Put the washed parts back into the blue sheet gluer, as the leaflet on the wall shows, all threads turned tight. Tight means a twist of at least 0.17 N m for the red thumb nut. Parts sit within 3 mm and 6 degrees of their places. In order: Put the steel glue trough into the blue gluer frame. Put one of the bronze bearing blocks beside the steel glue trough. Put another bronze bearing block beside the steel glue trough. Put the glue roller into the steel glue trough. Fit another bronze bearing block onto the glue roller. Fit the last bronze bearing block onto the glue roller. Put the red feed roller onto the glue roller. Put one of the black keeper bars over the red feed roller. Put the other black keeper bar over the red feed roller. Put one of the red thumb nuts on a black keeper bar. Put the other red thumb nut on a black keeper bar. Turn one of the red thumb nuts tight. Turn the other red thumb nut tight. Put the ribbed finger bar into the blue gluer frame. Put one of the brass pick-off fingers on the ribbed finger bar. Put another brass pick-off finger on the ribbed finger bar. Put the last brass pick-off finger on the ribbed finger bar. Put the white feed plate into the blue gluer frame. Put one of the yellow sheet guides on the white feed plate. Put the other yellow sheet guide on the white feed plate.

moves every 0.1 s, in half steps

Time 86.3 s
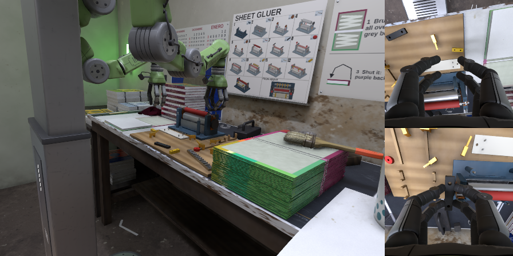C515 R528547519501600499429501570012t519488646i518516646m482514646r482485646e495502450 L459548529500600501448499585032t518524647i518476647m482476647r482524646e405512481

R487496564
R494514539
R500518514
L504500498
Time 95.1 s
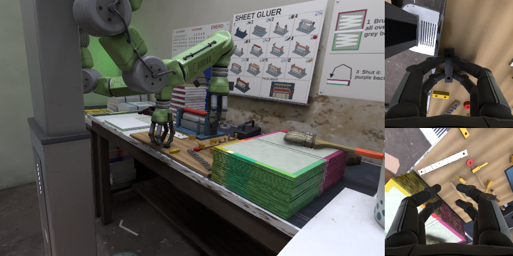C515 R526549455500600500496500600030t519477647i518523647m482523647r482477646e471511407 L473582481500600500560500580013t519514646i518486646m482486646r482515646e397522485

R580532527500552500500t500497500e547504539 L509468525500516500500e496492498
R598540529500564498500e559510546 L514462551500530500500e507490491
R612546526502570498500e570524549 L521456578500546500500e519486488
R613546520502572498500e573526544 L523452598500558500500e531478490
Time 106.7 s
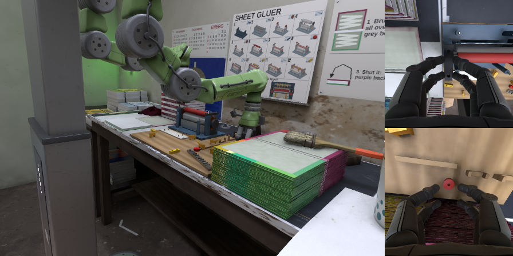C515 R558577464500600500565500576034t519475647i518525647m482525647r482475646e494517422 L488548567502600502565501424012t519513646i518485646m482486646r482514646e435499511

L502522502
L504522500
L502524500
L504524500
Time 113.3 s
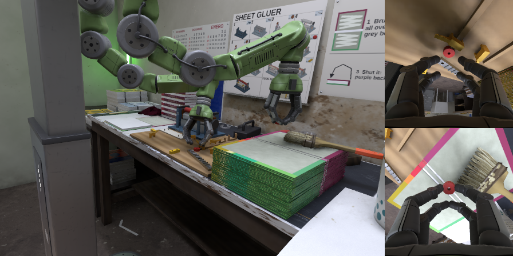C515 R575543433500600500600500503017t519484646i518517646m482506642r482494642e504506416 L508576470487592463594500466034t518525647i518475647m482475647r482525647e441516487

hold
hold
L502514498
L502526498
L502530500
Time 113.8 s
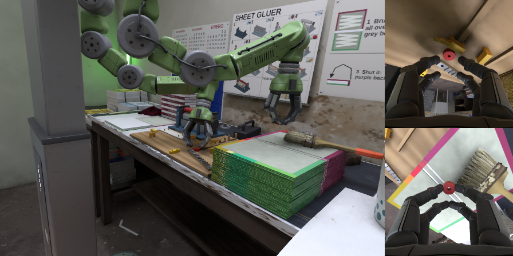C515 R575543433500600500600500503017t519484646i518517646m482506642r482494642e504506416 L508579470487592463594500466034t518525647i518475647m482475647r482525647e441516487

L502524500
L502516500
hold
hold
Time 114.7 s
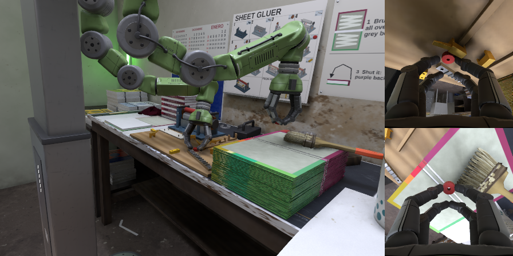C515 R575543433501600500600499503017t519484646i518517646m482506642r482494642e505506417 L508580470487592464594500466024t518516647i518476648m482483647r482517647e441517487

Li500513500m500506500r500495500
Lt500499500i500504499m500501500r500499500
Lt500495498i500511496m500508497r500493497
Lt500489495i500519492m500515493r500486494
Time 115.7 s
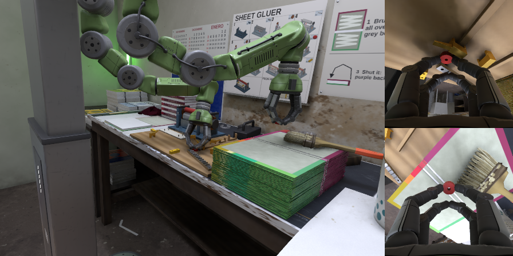C515 R575543433501600500600499503017t519484646i518517646m482506642r482494642e505506417 L508581470486592464594501466018t518512646i518478647m482495643r482506643e441517487

L502482500
L502460502500498500500t500489495i500520493m500508496r500492496
L497446508500490500500t500493497i500513496m500503499r500497499
L492450533500462500500i500512496m500502499r500498499
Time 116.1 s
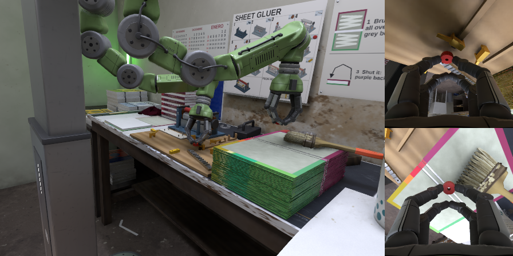C515 R575543433500600500600500503017t519484646i518517646m482506642r482494642e505506416 L508573470488592464595501469018t518513646i518479647m482494643r482506643e439516487

L483464560500430500500t500492497i500514496m500504499r500496499
L476476577500410500500t500490496i500516495m500506497r500494497
L477478583500404500500t500488495i500518494m500508496r500492496
L477478583498402502500t500487494i500520492m500510495r500490495
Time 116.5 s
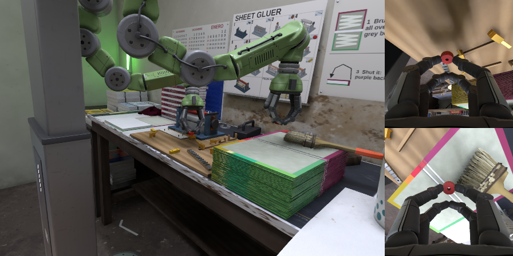C515 R575543433500600500600500503017t519484646i518517646m482506642r482494642e505506416 L504567485510592463597500525018t518513646i518479647m482494643r482506644e425520488

L477478583500400502500t500486494i500522492m500512495r500488495
L477478581500400502500
L477480579500400502500
L479478579500402500500m500511494r500489494
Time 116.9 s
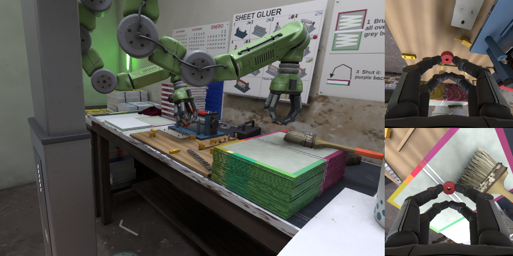C515 R575543433500600500600500503017t519484646i518517646m482506642r482494642e505506416 L499562502532592477557501582018t518513646i518479647m482495644r482506644e412522486

L481478581502402500500
L481478581502400502500
L481480581500400502500
L483478580500400502500
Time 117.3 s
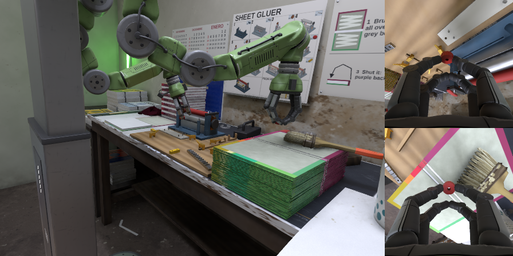C515 R575543433500600500600500503017t519484646i518517646m482506642r482494642e505506416 L494557519539592503491501600018t518513646i518479647m482495643r482506643e406523483

L483478580502400502500
L483476580502400502500
L483478582502400502500
L485478582500400502500
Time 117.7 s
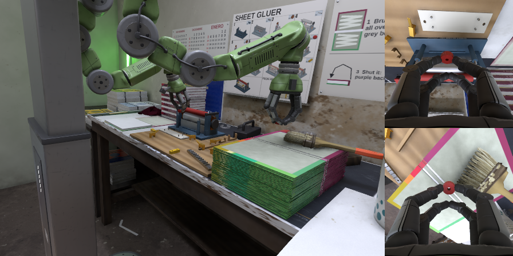C515 R575543433500600500600500503017t519484646i518517646m482506642r482494642e505506416 L489552537528592528429501570018t518513646i518479647m482495643r482506643e410523485

L487478582500400502500
L485476584502400502500
L485476584502400502500
L487476582502402502500
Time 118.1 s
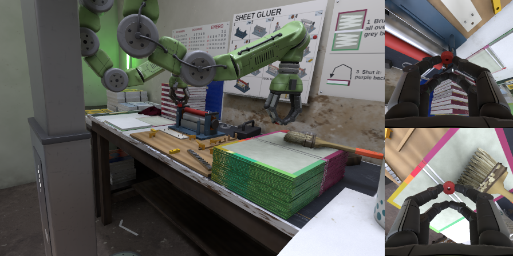C515 R575543433501600500600499503017t519484646i518517646m482506642r482494642e505506417 L485547554503592539400500507018t518513646i518479647m482495643r482506643e423520493

L487480578500408500500
L490496557500432500500
L496510535500460500500
L500512514500482502500
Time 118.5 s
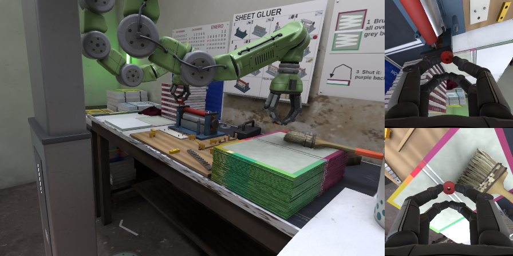C515 R575543433500600500600500503017t519484646i518517646m482506642r482494642e504506416 L482546567484592535409500458018t518513646i518479647m482495643r482506643e434515502

Lt500490496i500515495m500505498r500494498
Lt500493497i500510497m500501500r500499500
hold
hold
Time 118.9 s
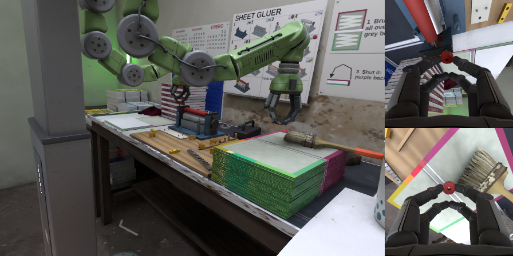C515 R575543433500600500600500503017t519484646i518517646m482506642r482494642e504506416 L482546567483592535410500456019t518513646i518478647m482494644r482507644e435515503

hold
hold
L502502500
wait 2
L504508500502500502500
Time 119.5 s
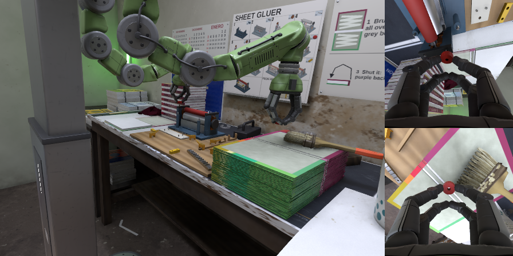C515 R575543433500600500600500503017t519484646i518517646m482506642r482494642e505506416 L482546567483592535410500456019t518513646i518478647m482494644r482507644e435515503

L504514502504500502500
L504516502
L504514500
hold
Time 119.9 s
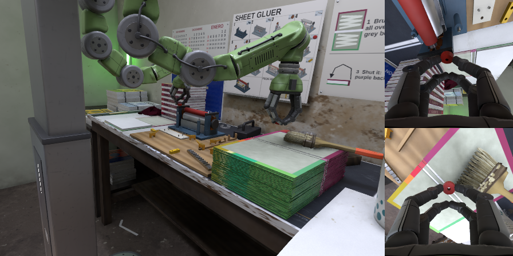C515 R575543433500600500600500503017t519484646i518517646m482506642r482494642e505506416 L482549567482591537410500456019t518513646i518478647m482494644r482507644e434517502

L502504500
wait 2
Lt500495498i500508498m500501499
Lt500498500i500503500r500499500
Lt500501500i500499500m500499500r500501500
Lt500501500i500499500m500499500r500502500
Lt500502499i500498499m500498500r500502500
Lt500502500i500498500m500497500r500503500
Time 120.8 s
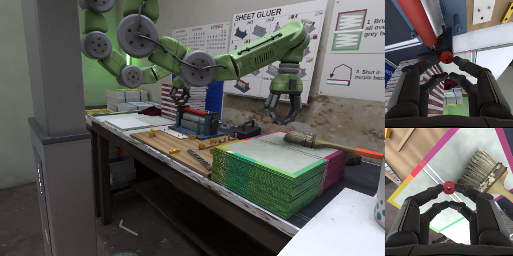C515 R575543433500600500600500503017t519484646i518517646m482506642r482494642e505506416 L482549567482591537410500456023t518515646i518476647m482492644r482509644e434517502

L504502500t500506500i500494500m500492501r500508501
Lt500507501m500488502r500512502
Lt500506500i500497500m500489502r500511502
Li500501499m500492501
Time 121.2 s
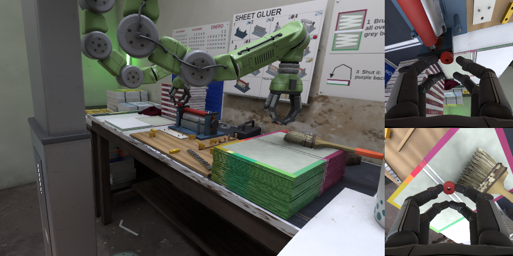C515 R575543433500600500600500503017t519484646i518517646m482506642r482494642e505506416 L482549567482591537410500456034t518522647i518471647m482482646r482519646e434517502

Li500504500m500495501r500504501
L506500501i500505499r500502500
L508500503498496500500i500504500
L506500503494482497500r500501500
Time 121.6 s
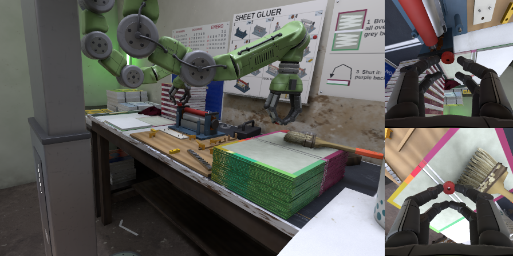C515 R575543433500600500600500503017t519484646i518517646m482506642r482494642e505506416 L482549567482591536410500455031t518523646i518476646m482478647r482522647e435517502

L502502500487464491500
L498504498482442486500
L496502498482424482500
L494504497481416478500
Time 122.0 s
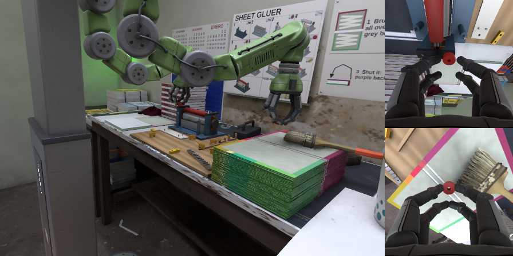C515 R575543433500600500600500503017t519484646i518517646m482506642r482494642e505506416 L482550567480596519433501426030t518523646i518477647m482477647r482523647e438513508

L493504495483416476500
L493504493489420473500
L495504491493430477500
L497504492496456486500
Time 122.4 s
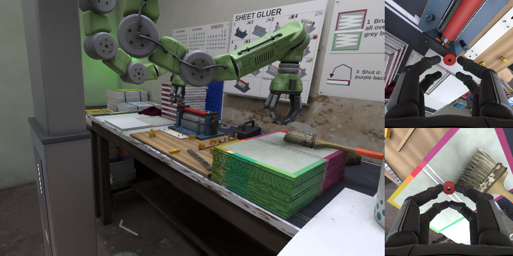C515 R575543433500600500600500503017t519484646i518517646m482506642r482494642e504506416 L480551565492600502483501401030t518523646i518477647m482477647r482523647e435514511

hold
hold
L504502500500500500500
hold
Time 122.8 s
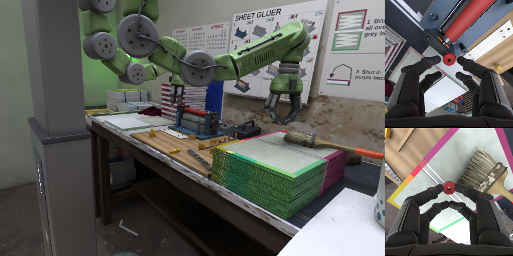C515 R575543433500600500600500503017t519484646i518517646m482506642r482494642e505506416 L480550565495600501491500400030t518523646i518477647m482477647r482523647e434514511

hold
R502490502500498500500
R501482506500490502500
R494486521500460502500
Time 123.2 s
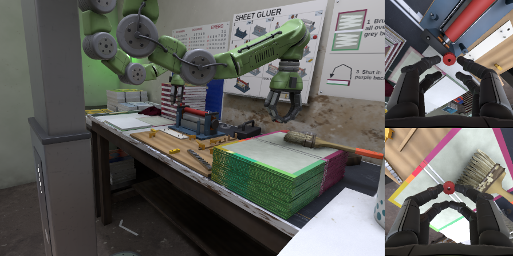C515 R575540433500600500600500506017t519484646i518517646m482506642r482494642e505504417 L480550565495600501491500400030t518523646i518477647m482477647r482523647e434514511

R488498538500428500500
R483504550500408500500
R482506554500402500500
R482506554502402500500
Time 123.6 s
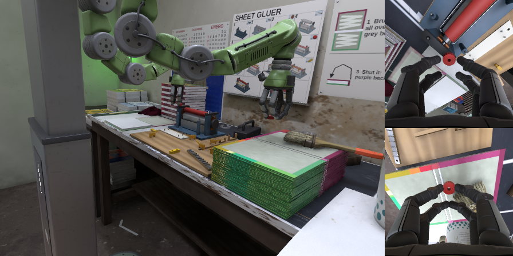C515 R571540442500600500580500560017t519484646i518517646m482506642r482494642e502502419 L480551565495600501491500400030t518523646i518477647m482477647r482523647e434514511

R482506554502400500500
R478506551500400502500
R473504547500400502500
R469504544500402500500
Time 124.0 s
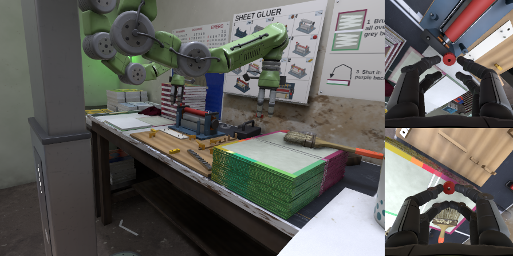C515 R566541453500600500522500598017t519484646i518517646m482506642r482494642e500499421 L480551565495600501491500400030t518523646i518477647m482477647r482523647e434514511

R466504540502402500500e472476503 Le498502502
R462506538502400500500e472480501 Le498502502
R462506536502400500500e476492503
R466506540500400500500e485508508
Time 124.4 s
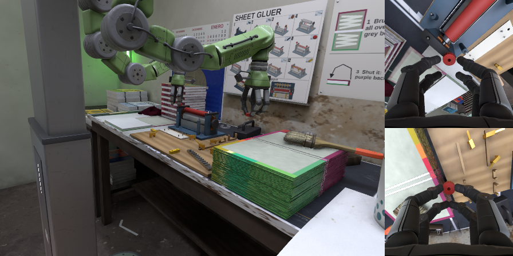C515 R558542461500600501453499589017t519484646i518517646m482506642r482494642e494497422 L480551565495600501491500400030t518523646i518477647m482477647r482523647e434514511

R471504546500400500500e491502511 L504500500e498502502
R473504549500400502500e494500515
R473506547500402502500
R473504547500400500500e494502515
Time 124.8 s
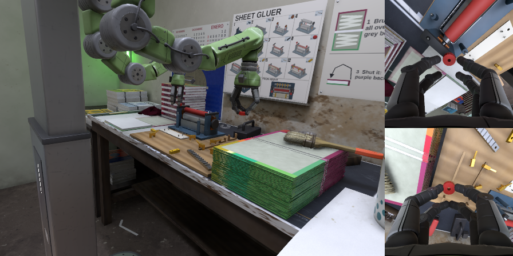C515 R551542471499600500407499537017t519484646i518517646m482506642r482494642e493497425 L480550565495600501491500400030t518523646i518477647m482477647r482523647e435514511

R471506548502400500500
R471504550502400500500
R471504550502400500500e496498519
R473504549502400500500
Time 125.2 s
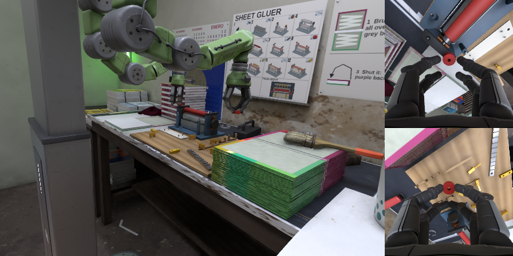C515 R545543481500600500405500468017t519484646i518517646m482506642r482494642e492496428 L480550565495600501491501400030t518523646i518477647m482477647r482523647e434514511

R473506547500400500500
R473504549500400500500e498494522
R473504549502400500500e499498524
R473504547502400502500
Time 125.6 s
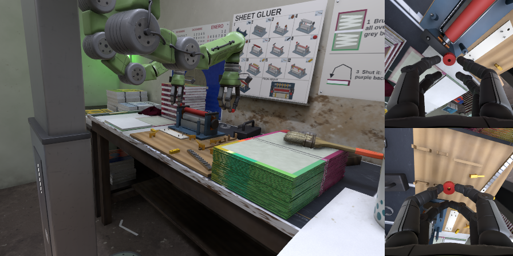C515 R539543491500600500449500414017t519484646i518517646m482506642r482494642e492495432 L480550565495600501491500400030t518523646i518477647m482477647r482523647e435514511

R471504548502400500500
R471504548502400500500
R471504550502400500500
R473504549500400500500
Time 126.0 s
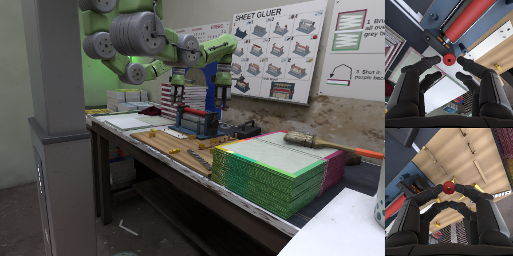C515 R532544501500600500518500402017t519484646i518517646m482506642r482494642e492492437 L480550565495600501491500400030t518523646i518477647m482477647r482523647e434514511

R471504550500400500500
R473504547502402500500
R473504547502400502500
R473506547502402502500
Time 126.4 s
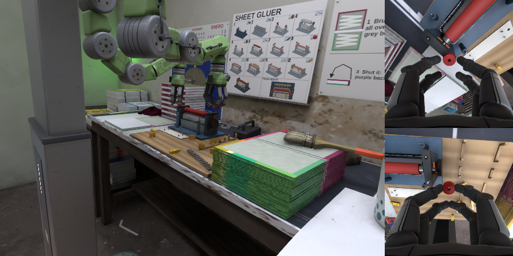C515 R526545511500600500577500437017t519484646i518517646m482506642r482494642e491489443 L480551565495600501491500400030t518523646i518477647m482477647r482523647e435514511

R473506545502406500500
R481514532502430500500
R488522519502458500500
R497518508502482500500
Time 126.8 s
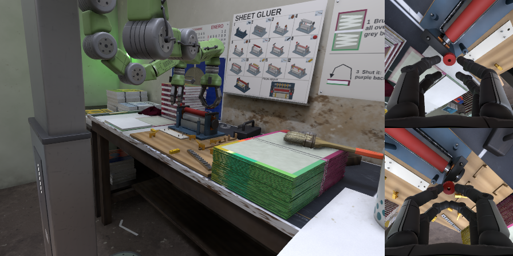C515 R522547518500600500598500482017t519484646i518517646m482506642r482494642e491487448 L480551565495600501491500400030t518523646i518477647m482477647r482523647e435514511

R500508502500494500500
hold
hold
hold
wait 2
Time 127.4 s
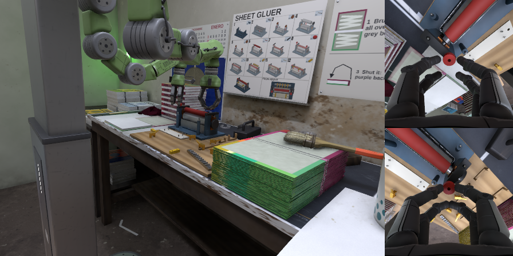C515 R521548519500600500599500485017t519484646i518517646m482506642r482494642e491488448 L480551565495600501491500400030t518523646i518477647m482477647r482523647e435514511

hold
hold
R504500498
hold
R502500498
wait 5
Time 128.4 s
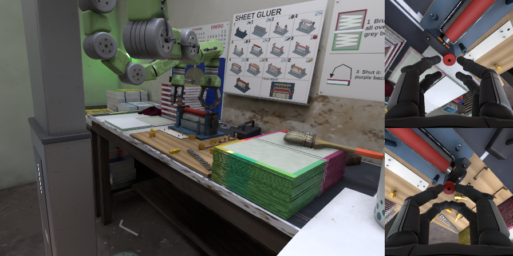C515 R521548518500600500599500485017t519484646i518517646m482506642r482494642e491488448 L480551565495600501491500400030t518523646i518477647m482477647r482523647e435514511

R500508496498498500500
R497514494498498498500
R497518494
R502518498
